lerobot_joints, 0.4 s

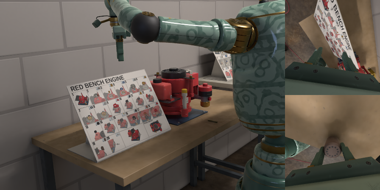R joints 68 87 -95 127 87 -76 30, 305 -389 812, 0 0 -100, 60 -80 0, 51. L joints 116 66 -87 95 151 -137 -46, 470 403 1112, 0 0 -100, 79 -61 0, 64. Torso joints 303. Base. Camera -471 1239 1263, 68 -69 -24, -72 -69 -5
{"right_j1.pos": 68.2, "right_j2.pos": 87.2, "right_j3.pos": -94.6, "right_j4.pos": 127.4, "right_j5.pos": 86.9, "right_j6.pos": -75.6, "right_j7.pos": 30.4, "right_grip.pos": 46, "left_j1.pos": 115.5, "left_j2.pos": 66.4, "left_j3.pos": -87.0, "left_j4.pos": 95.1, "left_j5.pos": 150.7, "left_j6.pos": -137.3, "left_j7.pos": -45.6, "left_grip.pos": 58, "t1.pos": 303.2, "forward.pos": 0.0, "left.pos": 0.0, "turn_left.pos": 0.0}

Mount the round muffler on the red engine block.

{"right_j1.pos": 68.7, "right_j2.pos": 88.2, "right_j3.pos": -93.9, "right_j4.pos": 128.4, "right_j5.pos": 87.9, "right_j6.pos": -76.2, "right_j7.pos": 30.2, "right_grip.pos": 37, "left_j1.pos": 115.5, "left_j2.pos": 66.5, "left_j3.pos": -87.0, "left_j4.pos": 95.1, "left_j5.pos": 150.7, "left_j6.pos": -137.3, "left_j7.pos": -45.7, "left_grip.pos": 58, "t1.pos": 303.2, "forward.pos": -0.1, "left.pos": 0.0, "turn_left.pos": 0.0}
